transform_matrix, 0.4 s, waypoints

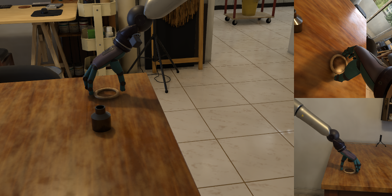R 692 279 820, 1 -2 -100, 70 72 -1, 82, tips 15 -2 124, 21 95 125, 4 96 125, -12 96 122, -27 93 108. Camera 31 962 1227, 54 -73 -42, -81 -59 -2
matrix: -0.716 0.698 0.008 0.692 0.698 0.716 -0.015 0.279 -0.016 -0.006 -1.000 0.820; gripper: 0.082; thumb: 0.015 -0.002 0.124; index: 0.021 0.095 0.125; middle: 0.004 0.096 0.125; ring: -0.012 0.096 0.122; little: -0.027 0.093 0.108

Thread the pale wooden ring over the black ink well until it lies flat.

matrix: -0.716 0.698 0.010 0.692 0.698 0.716 -0.015 0.280 -0.018 -0.004 -1.000 0.808; middle: 0.004 0.095 0.125; little: -0.028 0.096 0.106
